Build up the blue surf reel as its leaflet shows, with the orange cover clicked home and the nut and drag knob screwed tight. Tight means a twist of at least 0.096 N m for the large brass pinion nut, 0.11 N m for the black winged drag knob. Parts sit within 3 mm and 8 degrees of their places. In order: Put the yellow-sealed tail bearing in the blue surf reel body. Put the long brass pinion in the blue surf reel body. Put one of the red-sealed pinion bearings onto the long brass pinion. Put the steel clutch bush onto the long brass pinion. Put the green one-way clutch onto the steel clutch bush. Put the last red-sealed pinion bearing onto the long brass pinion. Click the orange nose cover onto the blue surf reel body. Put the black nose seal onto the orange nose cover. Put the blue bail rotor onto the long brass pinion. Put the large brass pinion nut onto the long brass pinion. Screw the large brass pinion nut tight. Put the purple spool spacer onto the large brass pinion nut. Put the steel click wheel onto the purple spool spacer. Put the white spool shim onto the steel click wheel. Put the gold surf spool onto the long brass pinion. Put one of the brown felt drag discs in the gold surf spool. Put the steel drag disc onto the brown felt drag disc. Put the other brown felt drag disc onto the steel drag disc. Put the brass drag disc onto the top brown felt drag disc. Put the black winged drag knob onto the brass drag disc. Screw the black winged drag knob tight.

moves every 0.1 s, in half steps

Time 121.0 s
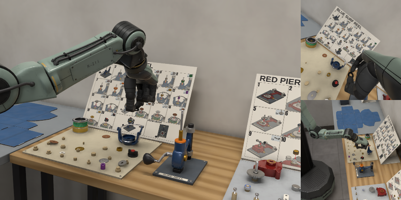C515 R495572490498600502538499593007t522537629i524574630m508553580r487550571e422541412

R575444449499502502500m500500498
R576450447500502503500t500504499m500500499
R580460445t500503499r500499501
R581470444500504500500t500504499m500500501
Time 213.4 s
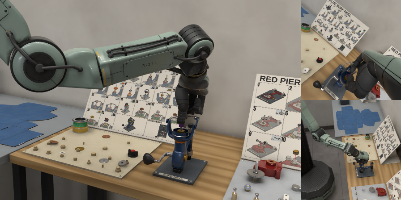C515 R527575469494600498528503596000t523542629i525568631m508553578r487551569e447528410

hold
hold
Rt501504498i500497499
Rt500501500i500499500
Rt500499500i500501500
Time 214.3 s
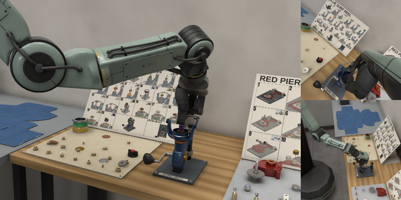C515 R527576469494600498528503596003t523540629i525570631m508553578r487551569e447528410

Rt500499500m500499508r500499506
R500496500m500499508r500499507
R500482500i499500500m500500506r500499506
R498464499
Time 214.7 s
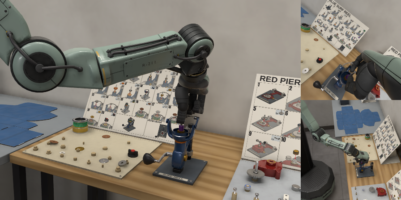C515 R527575469494600498528504596004t522539629i525573631m508552586r487549576e447528410

R492440501500496500500
R480426503500490497500t500499500i500501500m500500501r500500501
R462448506503480492500t500495500i500505500
R443484509506470489500
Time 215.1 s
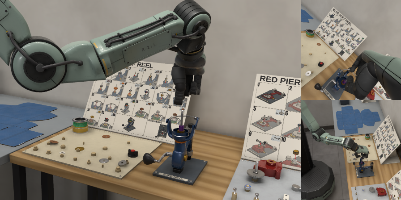C515 R522561470498600499520501598006t522538629i524575631m508552589r487548579e446528411

R434512510506466489500
R434528510504466488500t500499500
R434554510504466488500
R436574509506468489500
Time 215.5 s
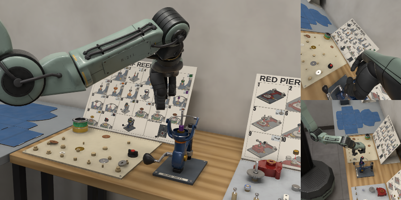C515 R508567472508600503494497600011t522535629i524578631m508552589r487548579e435536408

R438584508506470489500
R441588508506470489500
R442590506506470489500
R442590506506470489500
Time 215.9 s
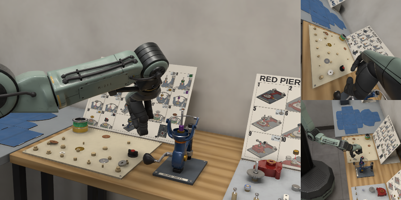C515 R495587474515598510470494595011t522535629i524578631m508552589r487548579e423542405

R444586507506472489500
R452578506504474491500
R468562503502482494500
R483542502502492497500
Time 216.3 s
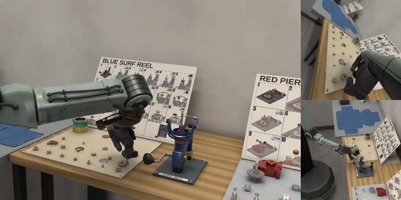C515 R485604475519597516453494588011t522535629i524578631m508552589r487548579e417544403

R494520501
R497506500
hold
hold
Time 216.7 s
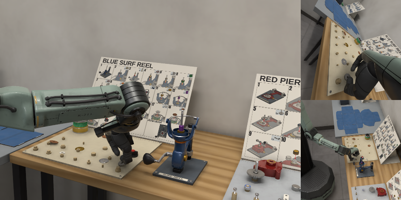C515 R484607476519597517452494587011t522535629i524578631m508552589r487548579e416544403

hold
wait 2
R502506501
R503514502
R505516504499498502500
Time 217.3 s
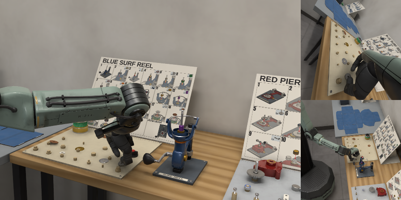C515 R485608476519597517452494587011t522535629i524578631m508552589r487548579e417544403

R505516504
R503514502
R502510501
hold
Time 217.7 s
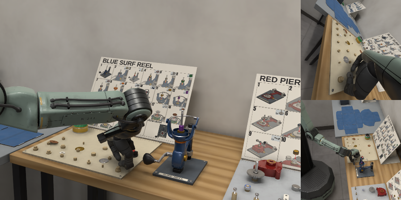C515 R485611477518597517451494587011t522535629i524578631m508552589r487548579e419543404

hold
Rt500502500i500498500
Rt500505500i500494500
hold
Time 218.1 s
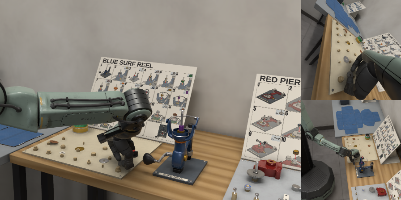C515 R485611477518597517451494587009t522536629i524576631m508552589r487548579e419543404

Ri501494500
Rt500500499i500498498
Rt501502498i501496497m500500497r500500497
Rt500502498m500500496r500500496
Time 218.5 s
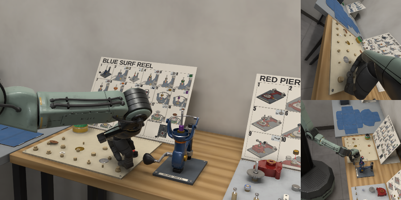C515 R485611477518597517451494587007t522537629i524574631m508552589r487548579e419544404

R500498500t500504498
R498492499m500500496r500500497
R500486500m500500496r500500497
R502480501m500500496r500500497
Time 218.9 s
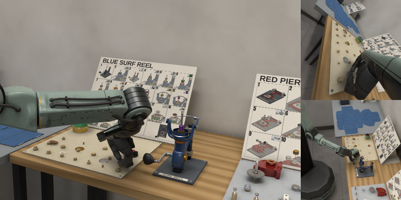C515 R485610476518597517451494587007t522536629i524574630m508552583r487548574e418544404

R502476501m500500496r500501497
R500474500
R500484500m500501497r500501498
hold
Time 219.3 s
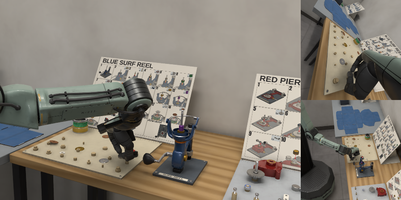C515 R485605477519597517451494587008t522536629i524574630m508553579r487549571e418544404

Rr500501498
hold
R501496498
R507484498500504500500
R514470498499508502500
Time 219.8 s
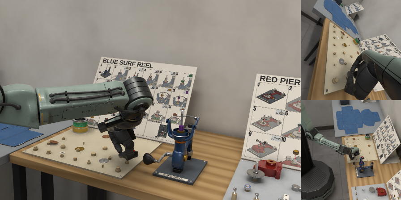C515 R486603476519597517452494588008t522536629i524574630m508553578r487550569e418544404

R524448498498514506500
R534430496498522509500
R540422493497528510500
R543422493497530510500
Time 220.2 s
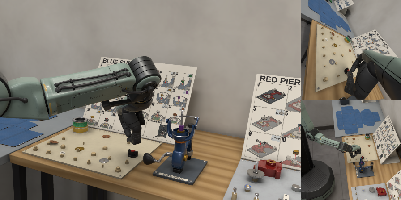C515 R493589475515598513467493594008t522536629i524574630m508553578r487550569e422542404

R543426493497532510500
R540430493497532510500
R542430494497532510500
R542432494496532512500
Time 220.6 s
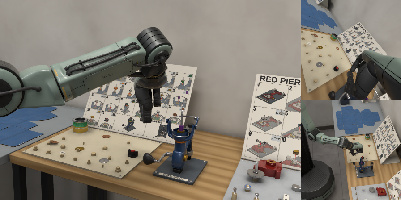C515 R501575474510599508489493599008t522536629i524574630m508553578r487550569e428540406

R546434492496532512500
R553438490497530510500
R569452489498528509500
R579470485497526508500
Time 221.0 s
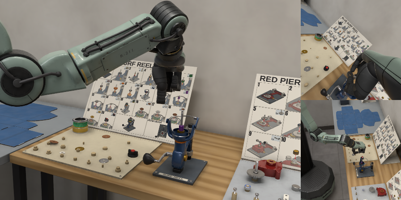C515 R512561472503600504513496599008t522536629i524574630m508553578r487550569e438534409

R571486486498520506500
R554496491498512503500
R535500494499506502500
R515500497
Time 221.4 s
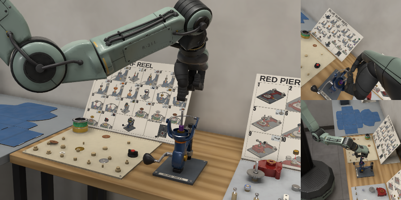C515 R527558469498600502527499596008t522536629i524574630m508553578r487550569e448527410

R504500498
R502498501500502497500
R500500500
hold
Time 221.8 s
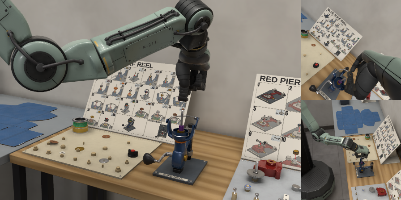C515 R527558469499600502528499596008t522536629i524574630m508553578r487550569e447528410

R500500500
hold
hold
R500510500
R500520500t501505498i500497500r500501500
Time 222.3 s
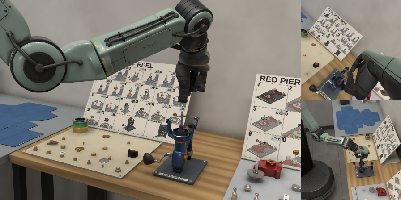C515 R527560469499600502528498596008t522536629i524574630m508553578r487550569e447528410

R498524499
R498524499
R500520500
R500514500
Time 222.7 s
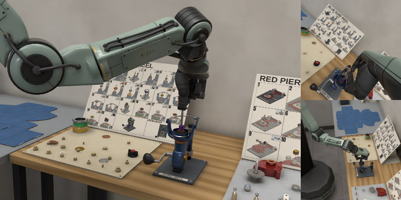C515 R527565469499600502527498596007t523538628i523574632m508553578r487551569e446529409

R500512500
R500514500
R500522500
R499534502
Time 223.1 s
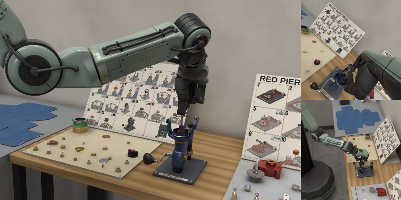C515 R527569469499600502528498596007t523537628i524574632m508553578r487551569e445529409

R500536503
R500534503
R500524500
R500514500
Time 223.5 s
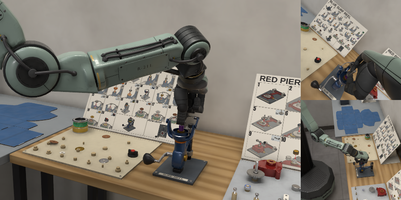C515 R527575469499600502527498596008t523537628i524574632m508553578r487551569e444530409

hold
R499502502
hold
hold
Rt500502500i500498499
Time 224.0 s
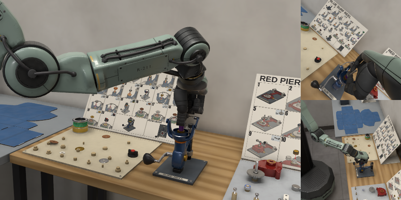C515 R527575469499600502527498596008t523537628i524574632m508553578r487551569e444530409

Rt501500500i500499500
Rt500499500i500501500
hold
Rt500498500i500502500
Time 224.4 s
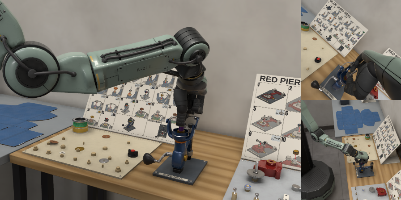C515 R527576469499600502527498596009t523536628i524575632m508553578r487551569e444530409

Rt500497500i500504500m500500502r500499502
Rt500498500i500504499m500499506r500498505
Rt499500500m500500507r500498507
R501492498m500500507r500499506
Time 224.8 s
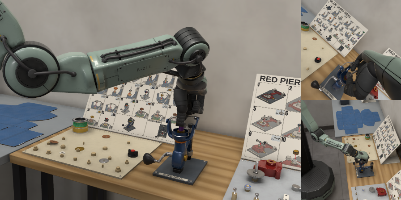C515 R527575469499600502527498596013t522534628i524579631m508553584r487549575e444530409

R501476498m500500506r500499505
R496454502
R486432505r500500502
R463438509500504500500t500503500i500496500m500500501
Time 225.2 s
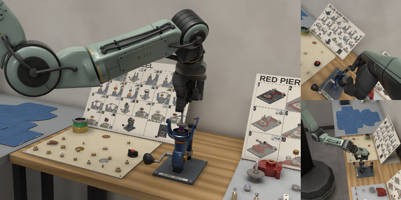C515 R525564470500600502528498596012t522534628i524579631m508552589r487549579e444530409

R431468518499508502500t501501500i500498500r500500501
R409502523499510502500t500503499i500497499m500500497r500500498
R404524527499510502500t500501500i500498500m500500501r500500501
R409540526499510502500t500499500i500499500m500500501r500500501
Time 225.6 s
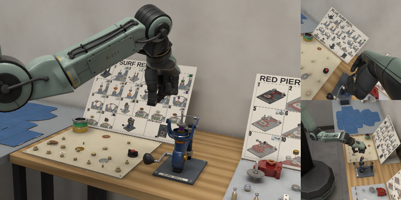C515 R508564474500600502534499594008t522537628i524575630m508552588r487549578e430538409

R412548526499510502500t500501500i500497499m500500499r500500499
R413550524500510500500t500501500i500499500m500500501r500500501
R413550522500508500500t500501500i500499500m499500500r500499500
R412550523500508500500t500503499i500497499m500500498r500500498
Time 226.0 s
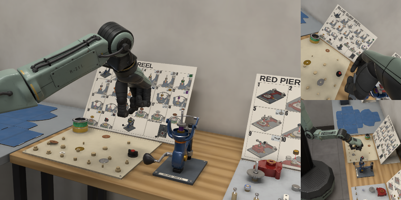C515 R486576480500600501542499591006t522537628i524574630m508552589r487548580e413545405

R413550524500510500500t500499500i500500501m500500501r499500500
R415550523500510500500t500501500i500498500m501500500r500501500
R415550523500508500500t500500501i500502501m500500502r500500502
R415548523500508500500i500501500
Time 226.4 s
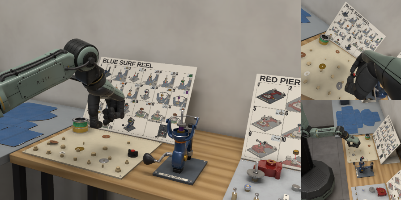C515 R467587485500600500549500587005t522538628i524573631m508552589r487549579e398549398

R413548524500510500500
R413550524502510501500
R415550523502510501500
R417550522500508500500
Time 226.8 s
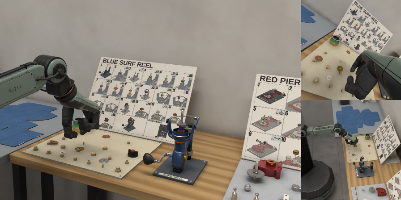C515 R448598490500600500556500583005t522538629i524574631m508552589r487548580e389549391

R421550520500508500500
R439544517502506501500
R463536509
R484524505502502501500
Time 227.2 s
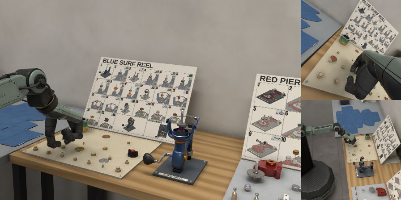C515 R436606493500600500559500581005t522538629i524574631m508552589r487548580e387549387

R494510501
hold
hold
hold
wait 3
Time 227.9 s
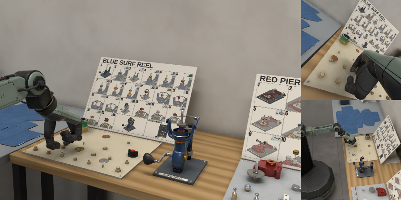C515 R436608493500600500559500581005t522538629i524574631m508552589r487548580e387549387

R500508500
R500516500
R500520500
R500518500
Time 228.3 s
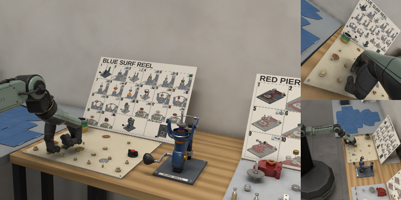C515 R436611493500600500559500581005t522538629i524574631m508552589r487548580e387549387

R500516500
R500512500
hold
hold
R500504500497500500500t500501500i500499501
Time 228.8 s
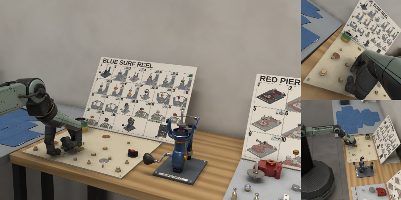C515 R436613493500600501559499581005t522538629i524574630m508552589r487548580e387549387

Rt500505500i500496501
R498502499
R498498499t500504500i500496500
R500492497500500500500t500499499i500499499
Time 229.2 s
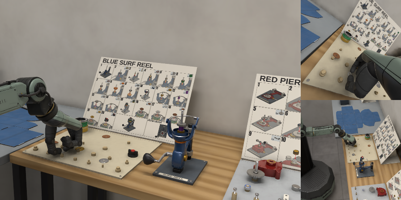C515 R436613493500600500559500581001t522542629i524571631m508552589r487548580e387549388

R500486497t500501498i500497498m500500498r500500498
R500480500t500502498m500500496r500500496
R499476502
R500474500m500500496r500500496
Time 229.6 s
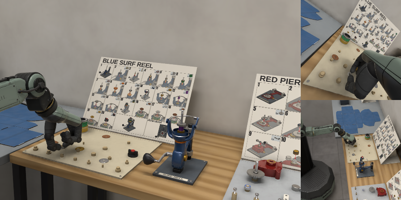C515 R436609493500600500559500580001t522541628i524570630m508552587r487548577e387549387

R500484500m500500497r500501497
R500494500m500500497
hold
hold
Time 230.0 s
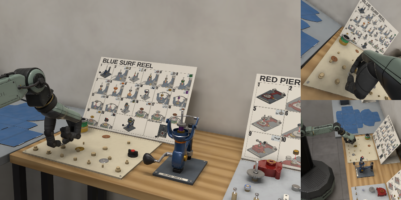C515 R436606493500600500559500581001t522541628i524570630m508552583r487549574e387549387

R512488497500498500500
R529472492500496500500
R548454486500494500500
R566442483500494500500
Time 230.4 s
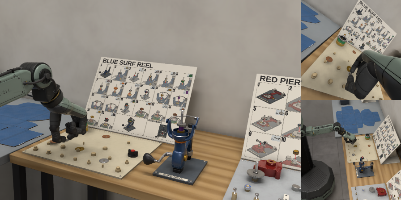C515 R442600491500600500557500582001t522541628i524570630m508552582r487549573e388549388

R579438480500492500500
R584440476499490502500
R589444475497490500500i500498499r500500499
R592448475498490499500m500501499
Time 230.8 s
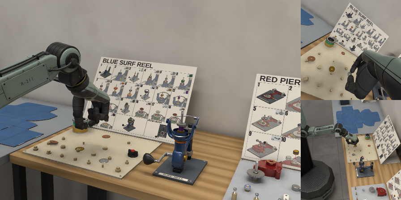C515 R460587486499600500551500586001t522541628i524570630m508552582r487549573e394549395

R592448475500490500500t501503499i501497499m500501498r500501498
R592448475500490500500t501504499m500501497r500501498
R592448475498490499500r500501498
R592450475498488499500m500500498r500501498
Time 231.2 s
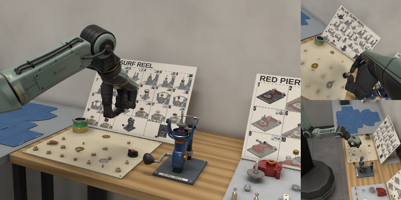C515 R478577482499600501544500590002t523541629i525571631m508553580r487550571e407547403

R594448476498488499500i500496498
R595448475500490500500
R593452473500490500500
R593456473500490500500
